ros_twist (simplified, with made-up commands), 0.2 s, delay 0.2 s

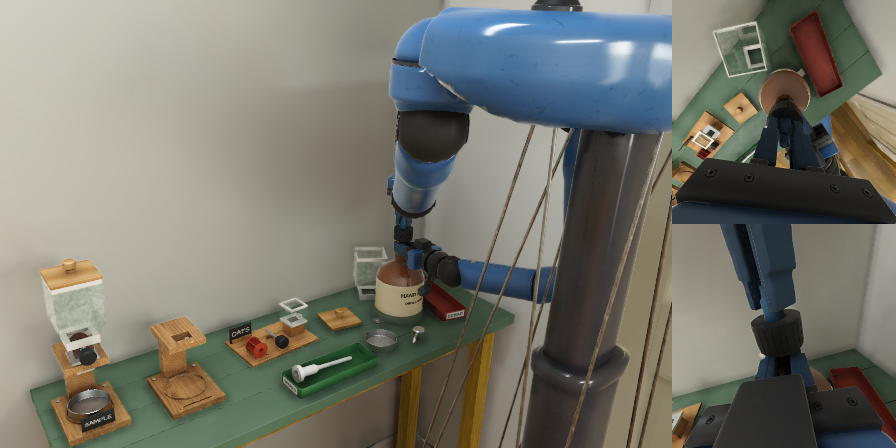R 532 -196 217, 98 -17 -7, -17 -98 0, 21. L 533 -196 295, -1 0 -100, -82 -58 0, 20. Base. Camera -544 894 841, 74 -58 -35, -61 -79 3

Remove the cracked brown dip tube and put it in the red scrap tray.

right_twist: {linear: {x: 0.000, y: 0.000, z: 0.000}, angular: {x: 0.00, y: 0.00, z: 0.00}}
right_gripper: {position: 0.000}
left_twist: {linear: {x: 0.001, y: -0.001, z: 0.069}, angular: {x: 0.00, y: 0.00, z: 0.00}}
left_gripper: {position: 0.000}
cmd_vel: {linear: {x: 0.000, y: 0.000}, angular: {z: 0.00}}
